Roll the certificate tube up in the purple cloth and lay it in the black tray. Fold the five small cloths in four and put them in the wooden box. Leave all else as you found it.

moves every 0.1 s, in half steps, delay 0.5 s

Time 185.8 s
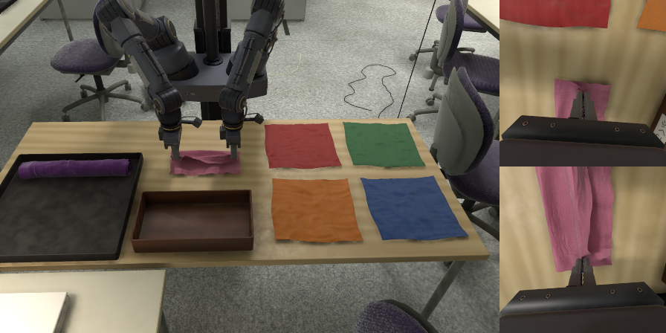C542 R437724507500600501505501400002e396616552 L487724510500600500505500400001e513610560

hold
hold
hold
hold
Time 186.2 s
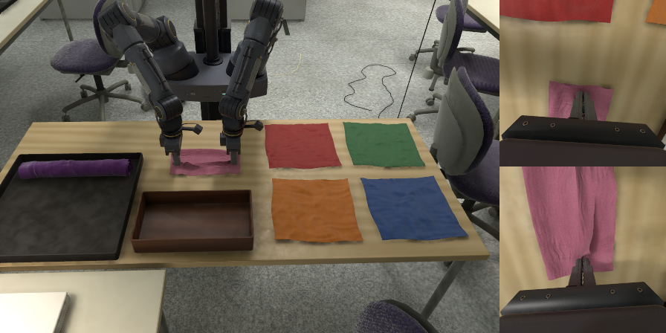C542 R437730507500600500505500400002e397619549 L487730510500600500505500400001e512614557

R499502502500500500508 L501504503500500500509
R501502496 L501504498
R500502492500500500509 L502504494502500501508
R501502490 L501504490
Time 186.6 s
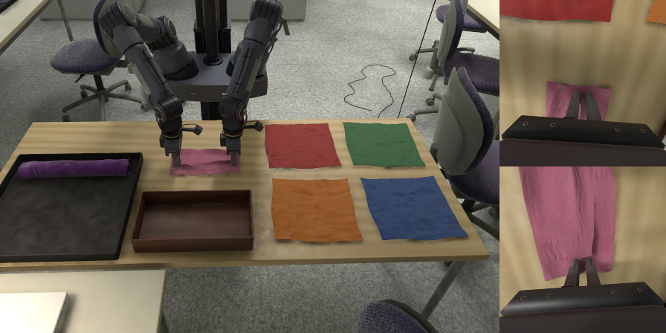C542 R437730507500600500505500400012e397619549 L487730509500600499505499400011e512614557

R500502492500500500508 L502504492500500500508
R500502492 L500504492
R500502492500500500503e495514494 L502504494
R501502490 L501504490
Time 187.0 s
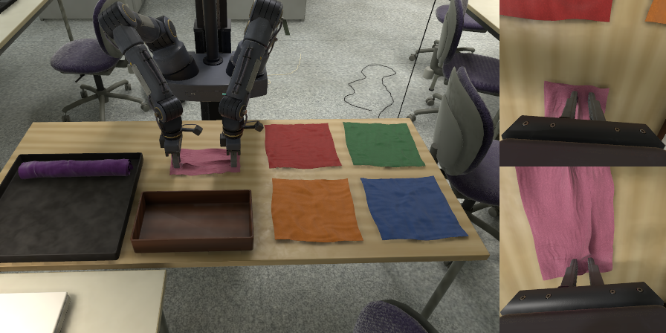C542 R437730506500600500505500400025e397619549 L487730509500600499505499400026e512614557

R500502492 L501504490
R502502494
R501500498
R500494500 L501498498
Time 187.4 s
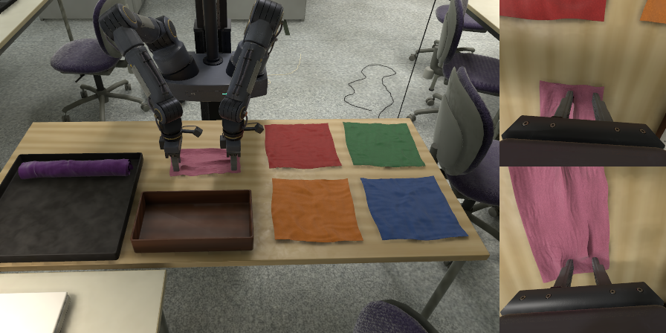C542 R437730504500600500505500400038e397620548 L487730507500600500505500400036e512616556

R500484500 L503486499
R502462501 L502464501498500499500
R501448503 L499448504
R501460503 L499460504
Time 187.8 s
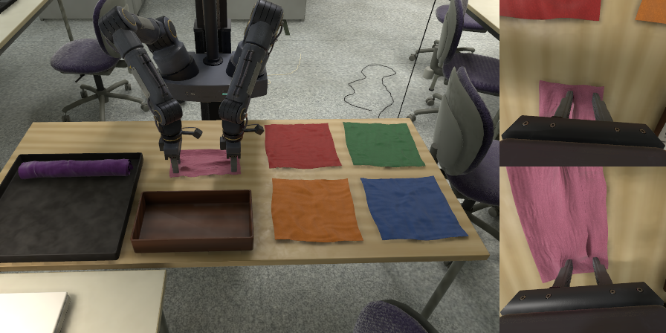C542 R437730502500600500505500400038e397622548 L487730505500600501505501400036e512617555

hold
hold
R499500502
hold
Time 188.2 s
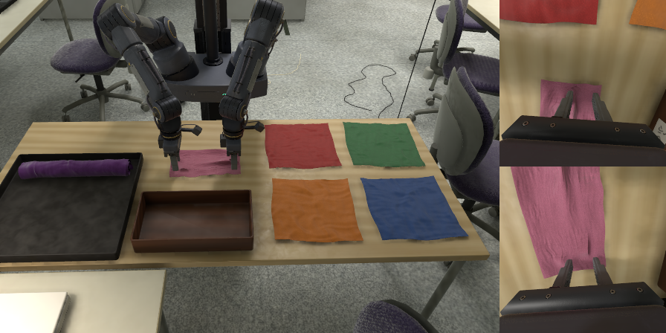C542 R437725502500600500505500400038e396620549 L488726505500600500505500400036e513615557

hold
hold
R499498502
hold
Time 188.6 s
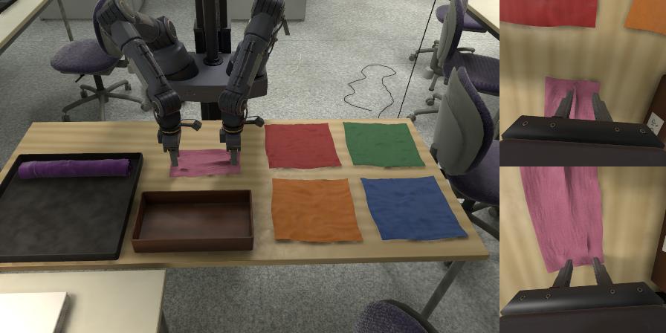C542 R437722502500600500505500400038e396617550 L487722505500600500505500400036e513612559

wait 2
R502492507500508500500 L497490497500508500503
R503484511500518500503 L494482492500518500505
R505476516500528500500 L492474487500526500500
R505470516500534500504 L488470486500532500507
R507468519500536500500 L486466483500536500500
R507468519500536500504 L488466484500536500500
R509472519500536500500 L488472484500536500500
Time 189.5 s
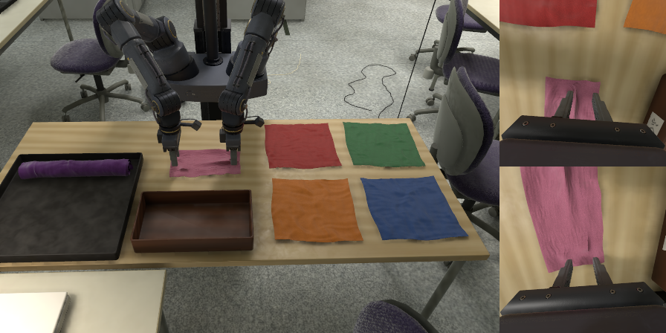C542 R437722503500600500503500400038e395617551 L487722505500600500503500400036e513612559

R511474518498536499500 L486476485500536500500
R514482517497536497500 L486486491500534500500
R517488518493536496500 L485490495500536500500
R518494516493534496500 L485494495499536502500
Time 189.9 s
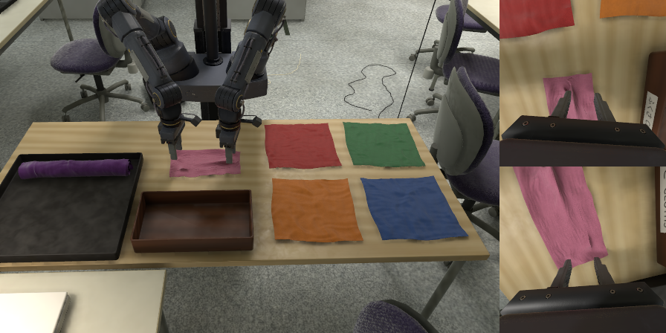C542 R438716506500600500481500402042e397611554 L485716501500600500481500402043e514612559

R520494517491534495500 L483496495499536502500
R520496517492534493500 L485498495500534500500
R520496517492534493500 L484496497498534499500
R520496517492536493500 L485496495498534499500
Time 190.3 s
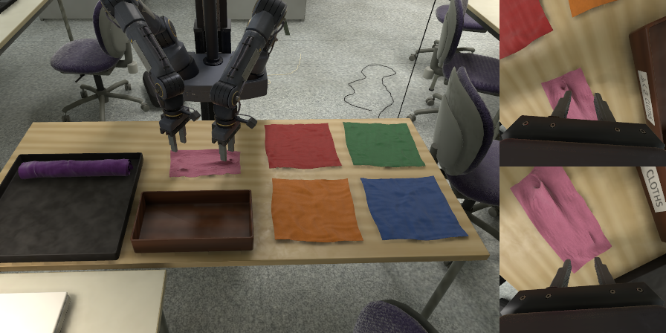C542 R440711509501600499459499409044e399606558 L483711498500600500459500409043e514613558

R520496517491536495500 L485496495500536500500
R518496516491534495500 L485496495500536500500
R518496516491534495500 L483496495500536500500
R518494516492534493500 L485496495500534500500
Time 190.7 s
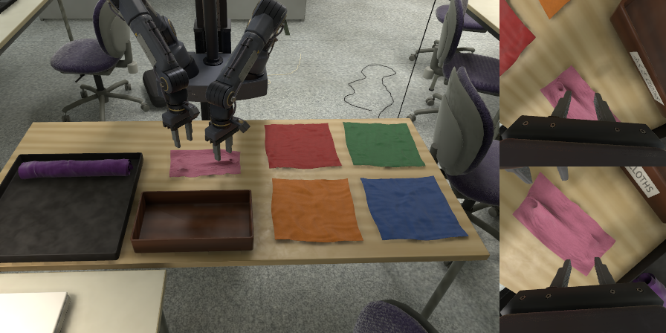C542 R445710513504600492434497425044e402601562 L479710497500600500434500424043e514615557

R518496516492534493500 L484496497500534500500
R518496516493534496500 L484496497500534500500
R520496517493534496500 L484496497500536500500
R518496516492534493500 L485496495499536502500
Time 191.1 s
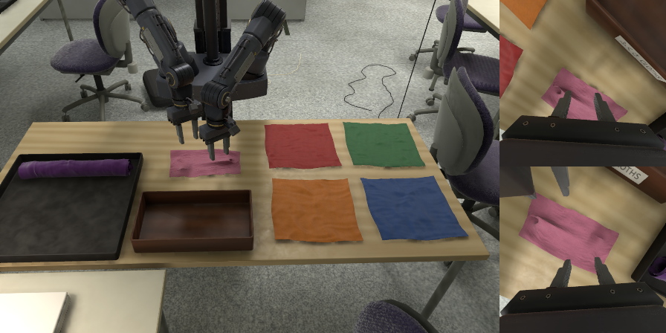C542 R449710516505599485417496444044e407597566 L475710495500600500417500444043e514617555

R515496517492534493500 L485496495499534502500
R512496514493528496500 L489496496500526500500
R510496509496518499500e522496509 L492496500498518499500
R505498506498510499500e508500500 L496498501498510499500
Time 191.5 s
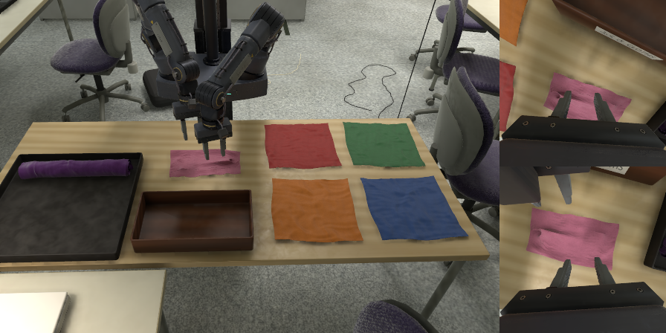C542 R452709519504597477406497467044e415593571 L472709494500600500406500467043e512619554

hold
R501500503
L499498502
hold
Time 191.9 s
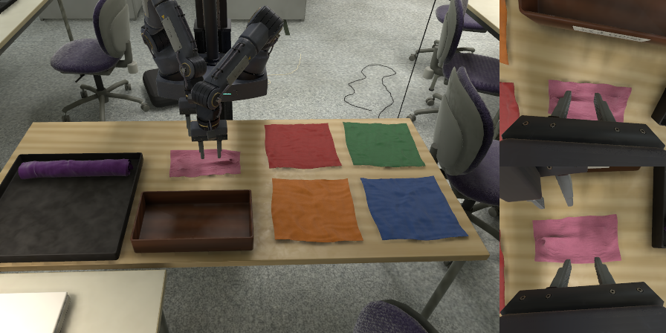C542 R456708522502596471400500490044e423591576 L469709493500600500400500490043e511622553

hold
hold
R494500505498500499500 L508504509500500500509
R489500507 L515510517500500500522
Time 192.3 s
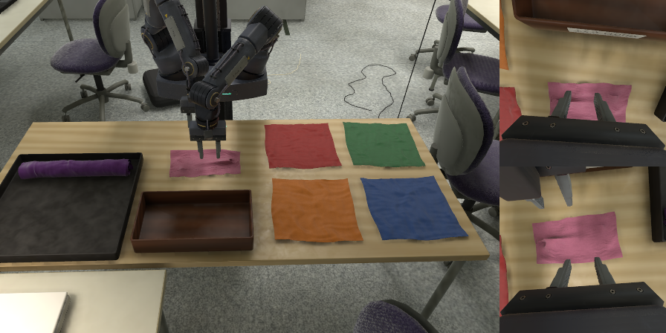C542 R456708522501596471400500495044e424591577 L469709493500600500400500495043e511622553

R484500510496500499500 L524516524
R481502513496500501500 L527520527500500500533
R481502513496500501500 L528522530
R481502513496500499500 L529520528500500500510
R484502510496500499500 L524516524
R489502507 L514510515
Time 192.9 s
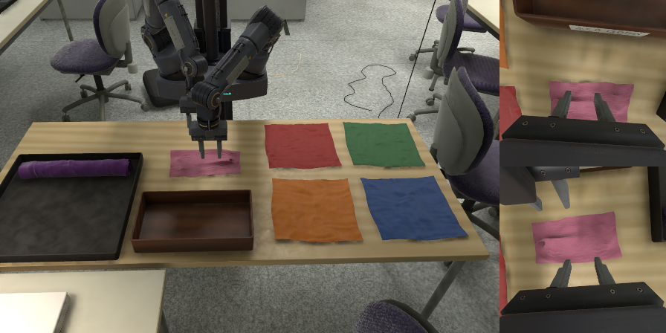C542 R456709523502595470400500494044e424590577 L470710494500600500400500495045e513621553

R494500505497500501500 L508504509
L503502505
hold
R499500502
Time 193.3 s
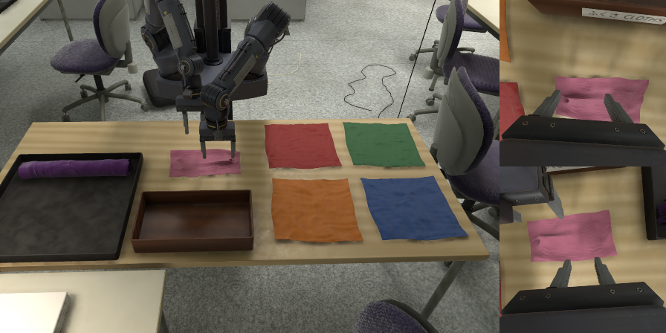C542 R452709525502594467400500495044e425589580 L475714499500600500400500495083e518618555

hold
hold
hold
hold
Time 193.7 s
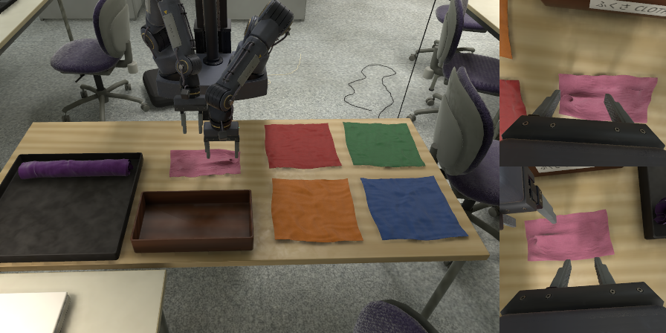C542 R450710526502594465400500494044e426588581 L478716502500600500400500495084e520618556

hold
L499498502
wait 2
L486522510500500500478
L478546518
L482554517
L494544511
L499534510
L499524510
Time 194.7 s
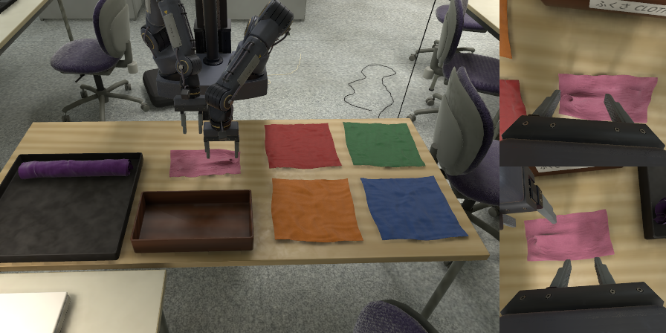C542 R450710526502594465400500494044e426588581 L478716502500600500400500494084e519618556

L500516508
L500512506
L501506503
L501502498
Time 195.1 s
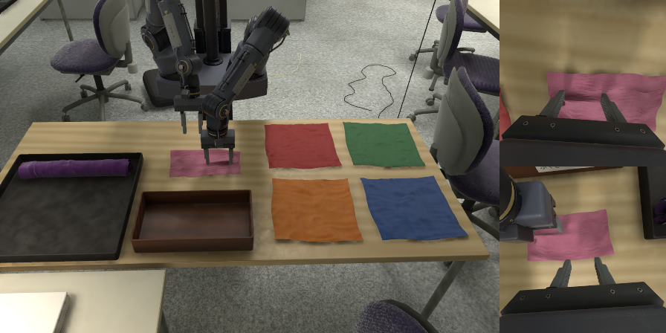C542 R450710526502594465400500494044e426588581 L475726505500600500400500495069e517622553

L500500492
L502500488
L500500485
L500500487
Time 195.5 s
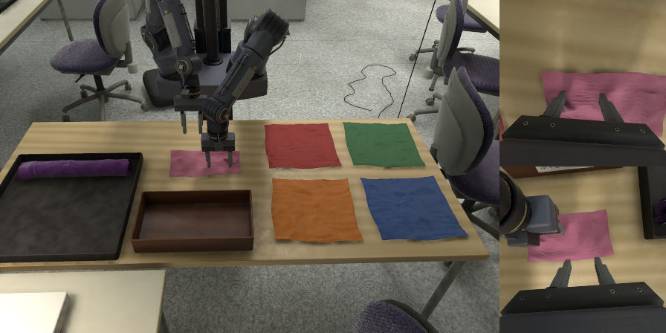C542 R450710526502594465400500494044e426588581 L475730506500600500400500495062e516623552

L500500487
L502500488
L501500490
L500500492
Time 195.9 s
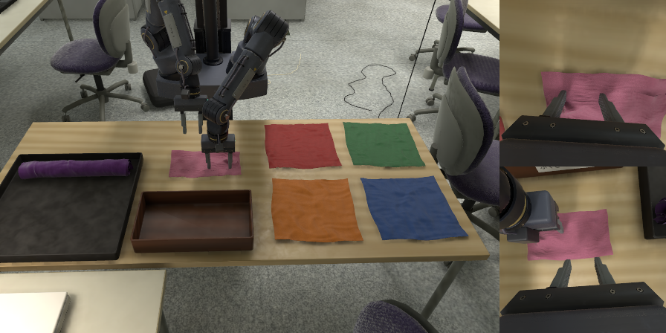C542 R450710526502594465400500494044e426588581 L475730504500600500400500495062e516624552

L499492496
L497480497500500500490
R499498502 L487458494500500500490
L474438488500500500484
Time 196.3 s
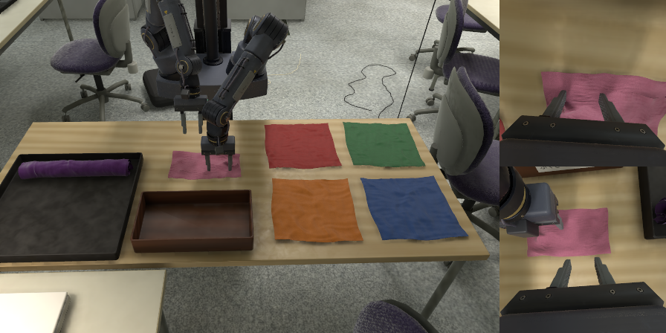C542 R450710526502594465400500494044e426588581 L475730501500600500400500495062e516626551

L459432485
L450440484
L457460489
L472478495
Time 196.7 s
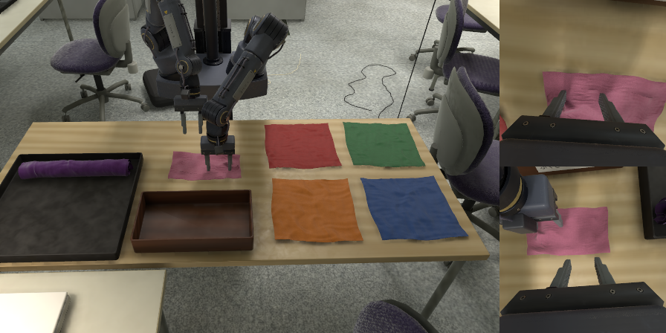C542 R450710526502594465400500494044e426588581 L475728500500600500400500495062e516626551

L485490500
hold
hold
hold
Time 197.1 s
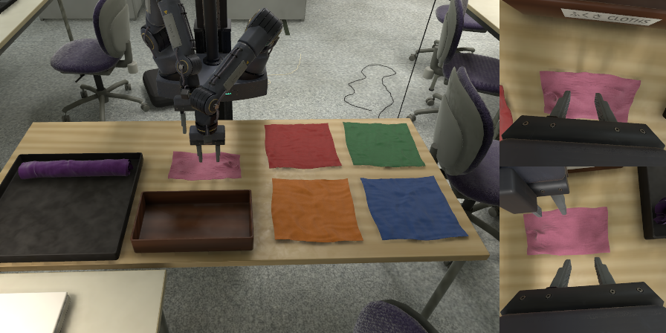C542 R450710526502594465400500494044e426588581 L466715496500600500400500495046e511623552

hold
R508506494496500499517 L500504500500500500509
R517514486490500499540 L499510496500500500524
R524524478484500499540 L498518493502500501500
R527528473481500500540 L498522493504500501540
R527528469482500498540 L497522491
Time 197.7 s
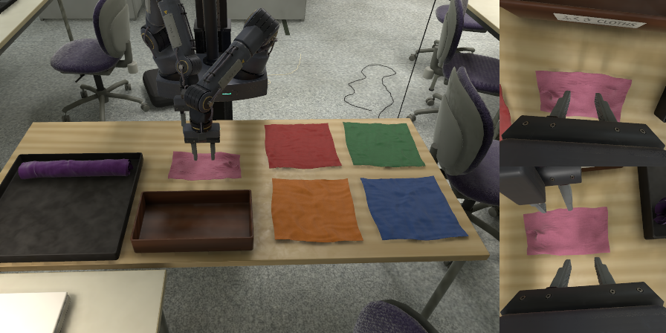C542 R450710526502594465400500494044e426588581 L463713496500600500400500495046e508623552

R525528466485500500540 L497522491503500499534
R522530465490500499530 L497522491503500499500
R522532465492500500517 L496522492502500501512
R515526471494500500500 L498516493502500501500
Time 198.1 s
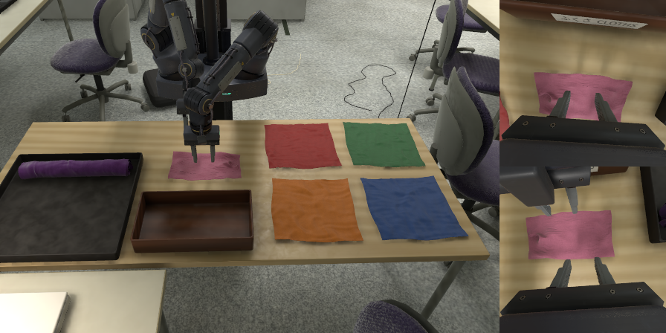C542 R453713523502591460400500495048e436591582 L463716495500600501400500495052e508625551

R510518482496500499500 L499512496
R505516491 L498522499
R501520498498500499500 L498532499500500500500
R499520502 L499532502
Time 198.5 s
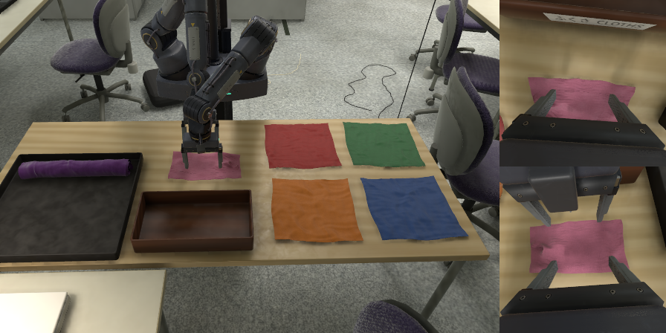C542 R458719516503587450400500494105e455600584 L462721493500600504400500495101e505631549

R499518504 L501522503
R499514502 L499512502
R499510502 L499508502
R499506502
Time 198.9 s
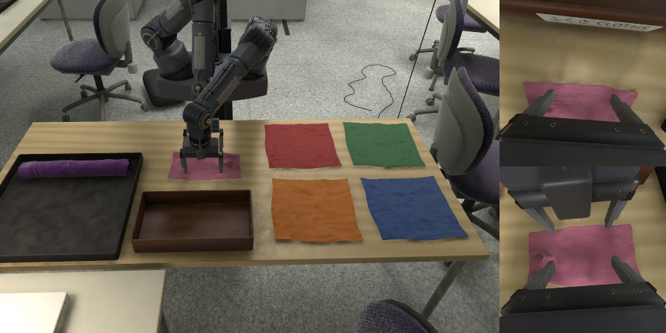C542 R461724511503585448400500495108e461607582 L462724492500600505400500495108e504635547

R500502500
R501500496
R500500494
R500500492
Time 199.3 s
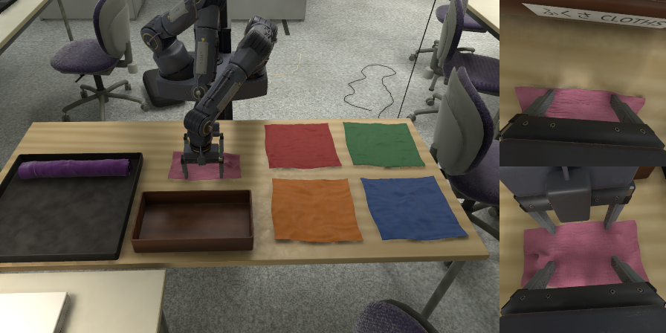C542 R461728511503585447400500495108e465611582 L462730491500600505400500495108e504638546

R499500489
R499500489
R499500489
R500500492
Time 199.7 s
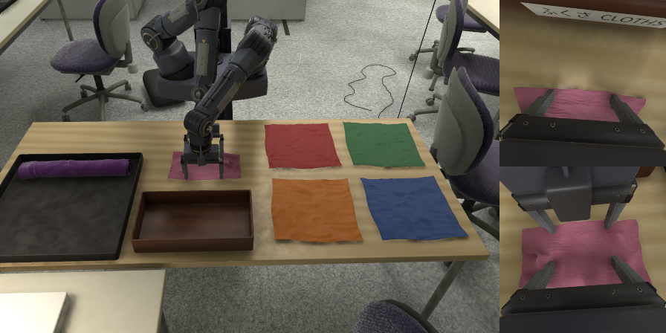C542 R461729510503585447400500495108e466612582 L462730491500600505400500495108e504638546

R500500494
R499500496
hold
hold
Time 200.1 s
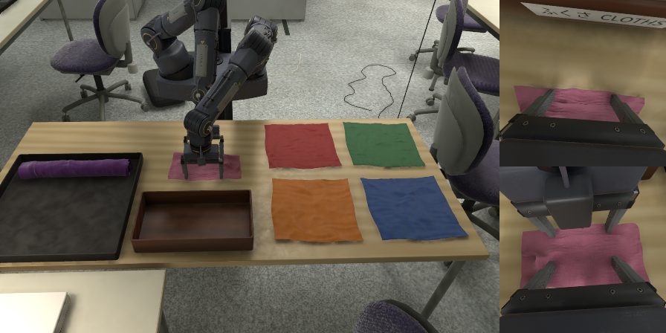C542 R461729508503585447400500495108e464612580 L462730491500600505400500495108e504638546

hold
R499500502 L499496497
L499486491500500500491
L498476485
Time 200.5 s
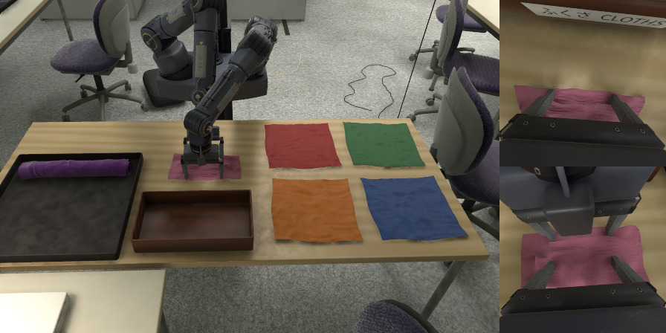C542 R461729507503585448400500494108e463612578 L462730491500600505400500495108e504638546

R499498502 L500466485500500500472
R499490502 L501462490498500499500
R499480502502500501490 L501456498496500499460
R499462510506500500477 L501458504494500500500
R500448521510500501460 L501460504492500500475
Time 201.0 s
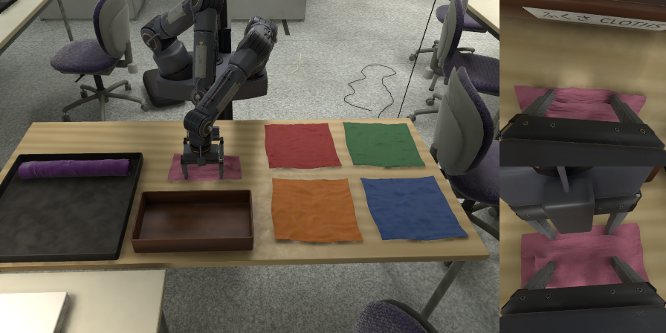C542 R461729506503585447400500494108e463612578 L462729490500600505400500495108e503639546

R500446534516500501460 L502468507
R502452540521500500460 L504474508
R500462540519500500460e404464480 L502482507
R501472536516500501470 L502488507
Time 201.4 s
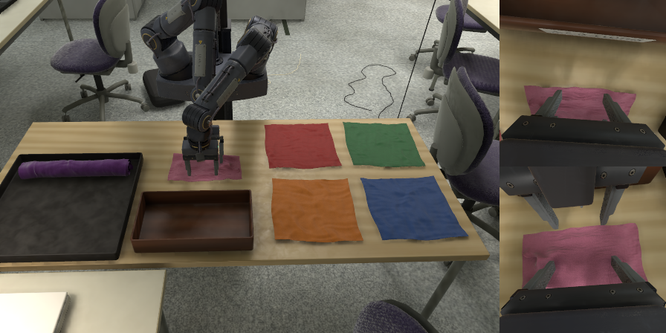C542 R461728506503585448400500494108e461610578 L462723488500600504400500495078e503636547

R501484523512500502500 L501492504
R501492511 L501494503
L499496502
R499500504
